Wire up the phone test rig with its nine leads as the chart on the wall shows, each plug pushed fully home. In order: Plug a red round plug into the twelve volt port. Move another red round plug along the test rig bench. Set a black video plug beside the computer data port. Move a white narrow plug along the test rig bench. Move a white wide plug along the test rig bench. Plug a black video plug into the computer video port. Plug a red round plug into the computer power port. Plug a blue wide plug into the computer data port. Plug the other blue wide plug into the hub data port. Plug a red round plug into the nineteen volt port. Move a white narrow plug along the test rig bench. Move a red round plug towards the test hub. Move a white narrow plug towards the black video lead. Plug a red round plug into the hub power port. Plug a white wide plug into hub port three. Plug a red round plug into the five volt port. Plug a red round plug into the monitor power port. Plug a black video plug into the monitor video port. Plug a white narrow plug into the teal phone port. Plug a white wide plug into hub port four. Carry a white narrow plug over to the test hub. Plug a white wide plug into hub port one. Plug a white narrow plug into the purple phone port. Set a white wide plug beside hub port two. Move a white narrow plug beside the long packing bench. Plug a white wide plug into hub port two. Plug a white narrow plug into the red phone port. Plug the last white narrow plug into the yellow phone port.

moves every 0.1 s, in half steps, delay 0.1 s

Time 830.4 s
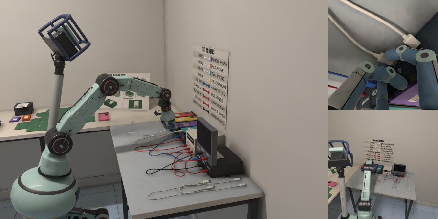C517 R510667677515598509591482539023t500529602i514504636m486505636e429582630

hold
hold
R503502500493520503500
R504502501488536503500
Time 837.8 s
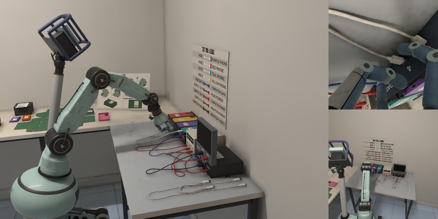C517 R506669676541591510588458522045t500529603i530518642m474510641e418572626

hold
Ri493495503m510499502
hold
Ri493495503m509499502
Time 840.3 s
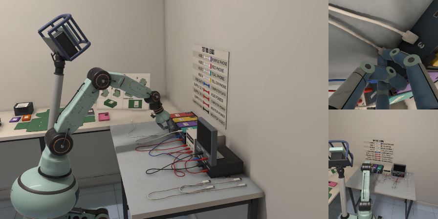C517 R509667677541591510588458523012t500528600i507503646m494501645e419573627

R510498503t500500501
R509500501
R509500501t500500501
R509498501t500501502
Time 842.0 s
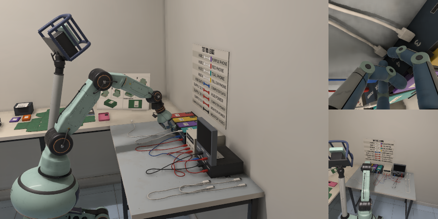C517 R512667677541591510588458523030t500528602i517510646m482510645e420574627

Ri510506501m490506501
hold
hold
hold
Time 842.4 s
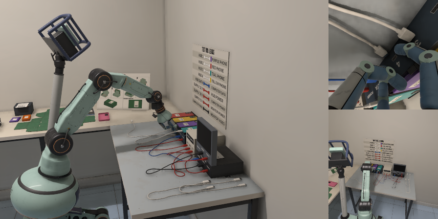C517 R512667677541591510588458523045t500528601i527516647m472516646e420574627

Rt500501501
hold
Rt500501502
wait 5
R496490499503506500500t500477520i493495486m508495486
R494480498504514501500t500454528
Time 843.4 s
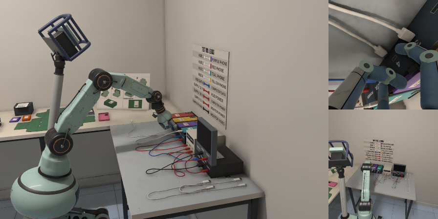C517 R511666677541591510588458521038t500524608i525514644m475515643e420574627

R492478497508528499500t500455524i495497489
R494484498513538499500t500473512
R494488498513534499500t500487505
R496492499507524500500t500495502
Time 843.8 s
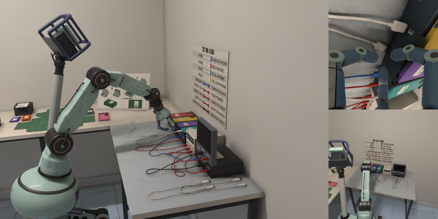C517 R510662677544590508590456496028t500480633i520511633m480511632e417572626

R497496500503514500500t500498500
hold
Rt500500499
hold
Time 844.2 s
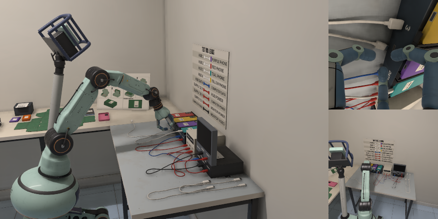C517 R510661677544589506589456490029t500478633i520511633m480511632e417571627

Rt500507502
Rt500509506
Rt500515498
Rt500520489
Rt500520488
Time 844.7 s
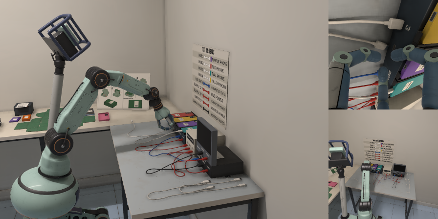C517 R510661677544589506589456490018t500494632i520511633m480511632e417571627

Rt500518486
Rt500517485
Rt500515484
Rt500514484
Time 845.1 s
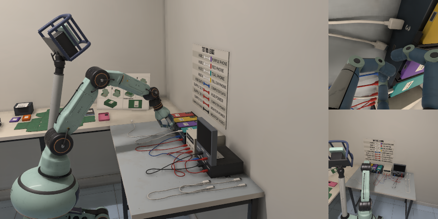C517 R510661677544589506589456490026t500518613i520511633m480511632e417571627

Rt500510487
hold
Rt500503497
hold
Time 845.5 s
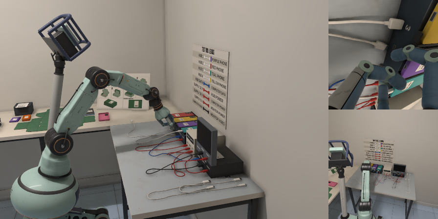C517 R510661677544589506589456490033t500528600i520511633m480511632e417571627

R500502500t500501501
R501512498t500500501
R503526500t500500502
R503544500
R503554500
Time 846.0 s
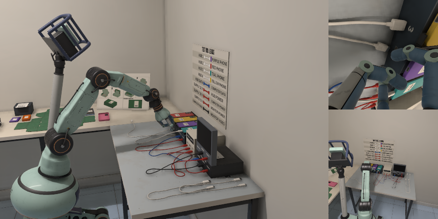C517 R510665677544589506589456490033t500528602i520511633m480511632e419573628

R502546501
R500532500
R500518500
R500510500
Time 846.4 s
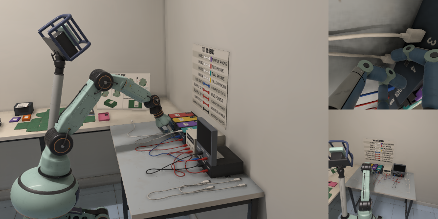C517 R511674677544589506589456490033t500528603i520511633m480511632e421576629

R500506500
Rm500500501
hold
R499504502
hold
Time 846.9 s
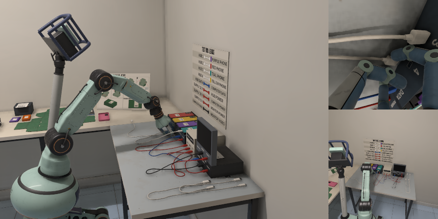C517 R511675676545589506589456490033t500528603i520511633m481512631e422576629

hold
R500498503
R499494504
hold
hold
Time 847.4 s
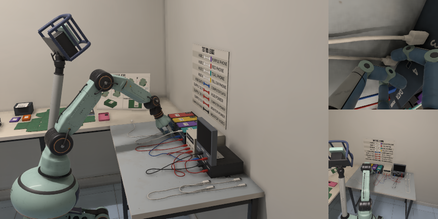C517 R510674677544589506589456490033t500528603i520511633m481512632e421575629

hold
Ri493496502m507496502
Ri492495500m508495500
Ri491495499m509495499
Ri490494496m509494497
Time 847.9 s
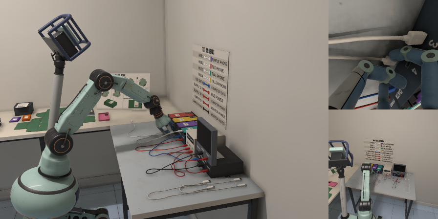C517 R510674677544589506589456490025t500528603i515508634m486509634e421575629

Ri489495495m510494496
hold
Rt500500497i489498494
hold
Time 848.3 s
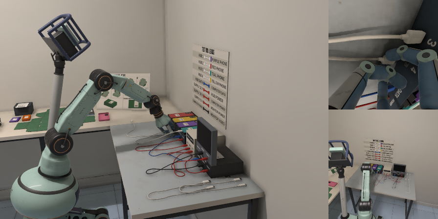C517 R511673677545589506589456490023t500528603i514505635m486506635e421575629

hold
R500494500
R500482500
R500468500
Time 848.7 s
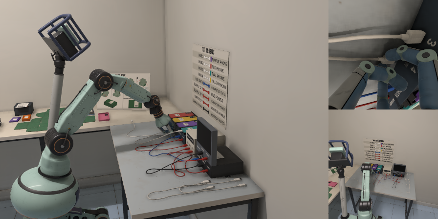C517 R510672677544589506589456490023t500528600i514504634m486505635e421575629

R500462500
R500468500
R500478500
hold
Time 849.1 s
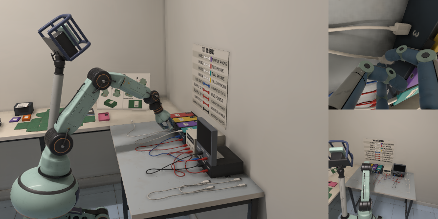C517 R510666677544589506589456490023t500528600i514504634m485504635e419573628

hold
hold
R500486500499494502500
R502472497497488508500
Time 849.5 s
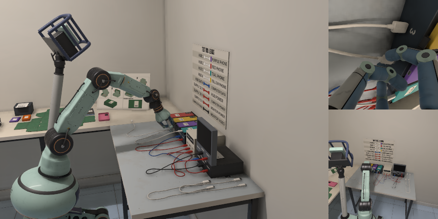C517 R510665677544589506589456490023t500528600i514504634m485504635e418573628

R499462484492480514500
R497462470490472517500
R493474458489470519500
R492492450489470519500
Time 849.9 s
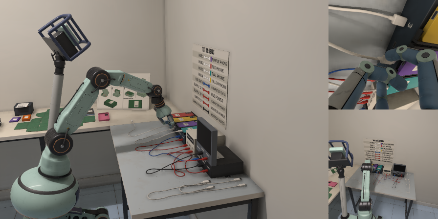C517 R509657672534594508594466509023t500528600i514504634m485504635e418571624

R493502455492478514500
R493502468494488508500
R496500485495494504500
hold
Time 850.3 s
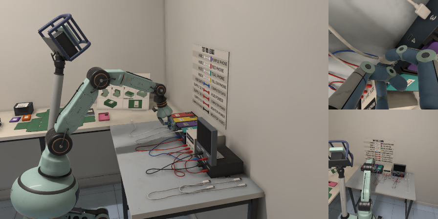C517 R507657664524597506594475524022t500528600i514504634m485504635e419571622

hold
hold
R499508509501500498500
R496516519502498494500
